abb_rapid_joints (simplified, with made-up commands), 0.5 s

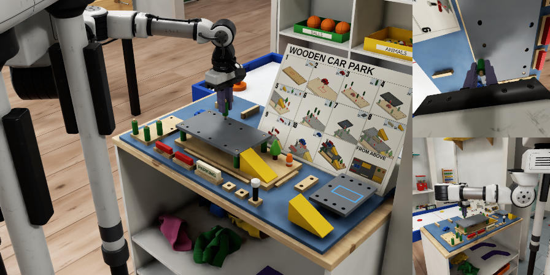R joints -10 90 95 100 -89 -85 37, 639 -330 117, 0 0 -100, -81 59 0, 17. Torso joints 673. Base. Camera -668 -538 757, 85 18 -49, 18 -98 -4
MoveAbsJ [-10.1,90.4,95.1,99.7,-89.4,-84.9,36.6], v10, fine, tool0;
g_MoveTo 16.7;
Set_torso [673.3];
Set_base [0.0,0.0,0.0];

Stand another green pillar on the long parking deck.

MoveAbsJ [-10.0,89.3,96.0,99.5,-88.3,-84.2,36.6], v30, fine, tool0;
g_MoveTo 0.0;
